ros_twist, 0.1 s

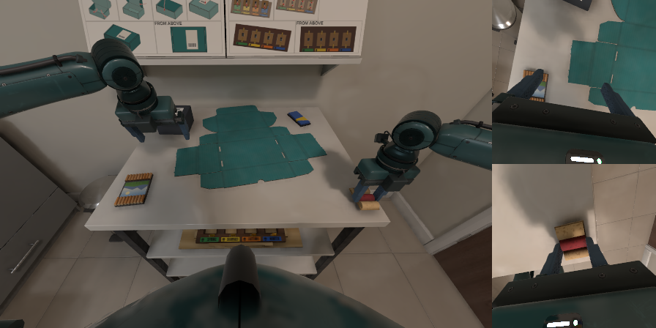R 391 -333 27, -2 -1 -100, 0 -100 1, 45. L 522 211 140, 35 3 -94, 8 -100 -1, 110. Base. Head -1 44. Camera 111 -2 430, 71 -2 -70, -2 -100 0

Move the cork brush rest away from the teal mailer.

right_twist: {linear: {x: 0.001, y: 0.002, z: -0.036}, angular: {x: 0.00, y: 0.00, z: 0.00}}
right_gripper: {position: 0.062}
left_twist: {linear: {x: 0.000, y: 0.000, z: 0.000}, angular: {x: 0.00, y: 0.00, z: 0.00}}
left_gripper: {position: 0.110}
cmd_vel: {linear: {x: 0.000, y: 0.000}, angular: {z: 0.00}}
head: {pan: 0.00, tilt: 0.00}
